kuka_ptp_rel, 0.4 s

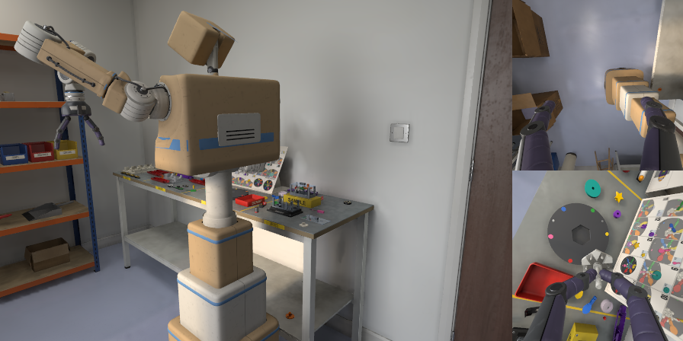R joints 18 5 35 114 -14 -110 42, 390 -494 192, 33 -20 -92, 36 -87 32, 2, tips 0 -9 146, 0 10 147. L joints 142 47 -124 114 -84 33 -122, 335 351 379, 0 0 -100, 0 -100 0, 126, tips 0 75 146, 0 -74 147. Torso joints 626. Base. Camera -927 744 501, 69 -70 -19, -71 -70 -1

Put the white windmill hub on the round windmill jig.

R: PTP_REL {A1 10.09, A2 5.42, A3 -9.85, A4 -29.72, A5 2.30, A6 6.11, A7 8.99}
R: GRIP(0.0)
L: PTP_REL {A1 0.11, A2 0.11, A3 0.05, A4 0.22, A5 -0.04, A6 0.01, A7 0.12}
